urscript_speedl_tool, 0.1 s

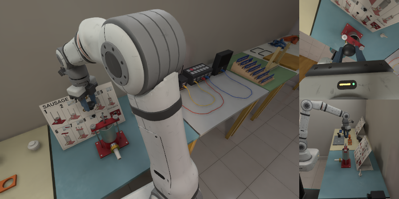R -261 428 435, 0 100 -1, 33 1 94, 38. Base. Camera 775, 0 67 74, 100 0 0

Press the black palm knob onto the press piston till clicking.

speedl(in_tool([-0.051, 0.046, 0.000, 0.00, 0.00, 0.00]), a=5)
rq_move(190)
set_base([0.000, 0.000, 0.00])
